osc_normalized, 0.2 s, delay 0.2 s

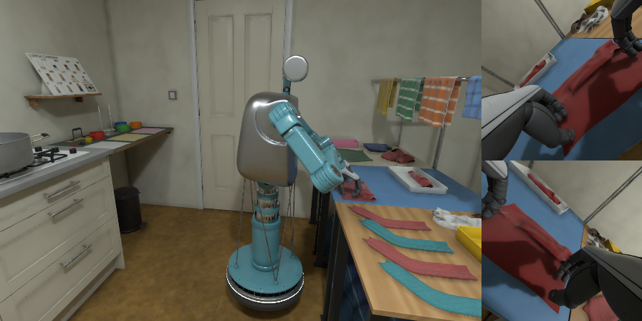R 401 -101 806, 0 0 -100, 100 -5 0, 27, tips 15 26 124, 21 68 125, 4 68 125. L 399 93 806, 0 0 -100, -100 -4 0, 27, tips 15 -26 124, 21 -68 125, 5 -68 125. Base. Camera 102 -1347 1322, -18 94 -29, 98 18 0

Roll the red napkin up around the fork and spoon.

[-0.002, 0.002, -0.025, 0.000, 0.000, 0.000, 0.43, 0.000, 0.000, 0.000, 0.000, 0.000, 0.000, 0.000, 0.000, 0.000, 0.001, 0.000, -0.031, 0.000, 0.000, 0.000, 0.43, 0.000, 0.000, 0.000, 0.000, 0.000, 0.000, 0.000, 0.000, 0.000, 0.000, 0.000, 0.000]
